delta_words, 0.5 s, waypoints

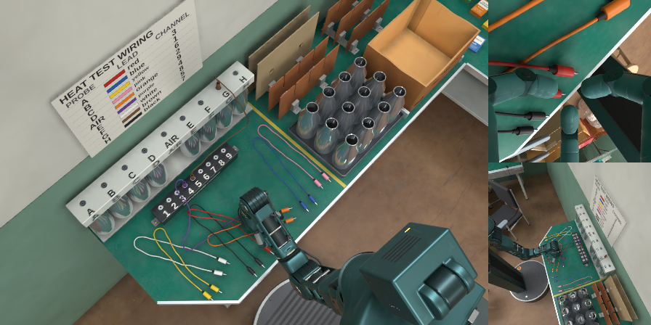R 92 1464 366, 46 84 -29, 70 -55 -45, 26, tips 0 -22 136, 18 11 137, -18 10 136. Base. Camera 1505, 1 92 39, 100 -1 0

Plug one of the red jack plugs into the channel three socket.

R right 0 tipaway 0 close 13t500527494i500500500m500500500 B500500500
